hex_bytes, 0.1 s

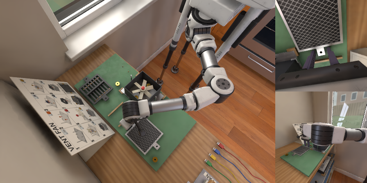R -15 780 161, 0 100 1, -69 1 -72, 38. Base. Camera 1625, 2 92 40, 100 -2 0

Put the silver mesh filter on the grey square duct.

800800800800800800FF0800800800
